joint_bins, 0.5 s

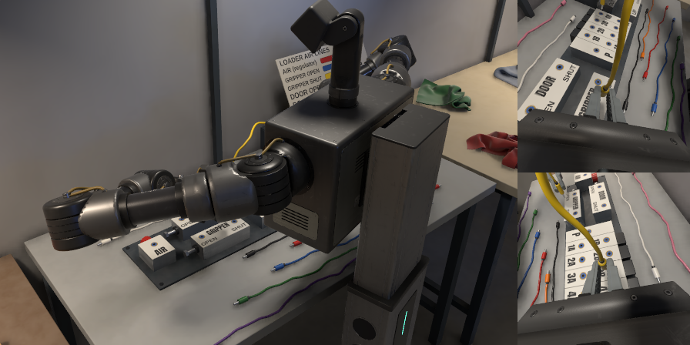R joints 91 74 -121 135 -23 0 -118, 369 -229 119, 18 73 -66, 97 -24 0, 12. L joints 78 47 -102 136 -32 -9 -109, 342 75 118, -5 -74 -67, -100 6 0, 12. Torso joints 729. Base. Camera -474 985 1002, 52 -68 -53, -79 -61 0

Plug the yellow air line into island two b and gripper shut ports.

127 128 128 129 129 127 127 0 128 128 128 129 128 127 128 0 128 128 128 128
